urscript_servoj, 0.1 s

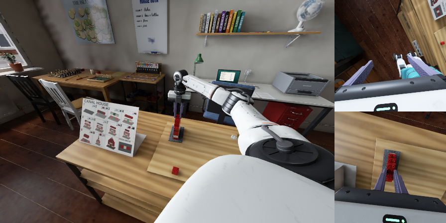R joints 63 69 -50 69 -104 99 57, 463 -567 173, 1 0 -100, -88 -47 -1, 25. L joints -14 141 46 94 142 -103 38, 357 259 494, 0 0 -100, 0 -100 0, 128. Torso joints 387. Base. Head -49 33. Camera 126 -65 597, 55 -64 -54, -76 -65 0
servoj([1.0911, 1.1998, -0.8688, 1.1986, -1.8206, 1.7295, 0.9968]) # right
rq_move(206) # right
servoj([-0.2416, 2.4584, 0.8034, 1.6424, 2.4815, -1.7924, 0.6666]) # left
rq_move(0) # left
set_torso([0.387])
set_base([0.000, 0.000, 0.0000])
set_head([-0.8612, 0.5776])

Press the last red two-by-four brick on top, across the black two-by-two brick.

servoj([1.0661, 1.1873, -0.8804, 1.1768, -1.8217, 1.6989, 0.9882]) # right
rq_move(255) # right
servoj([-0.2499, 2.4707, 0.8060, 1.6308, 2.4844, -1.7926, 0.6654]) # left
set_base([0.000, 0.000, -0.0003])
set_head([-0.8589, 0.5772])
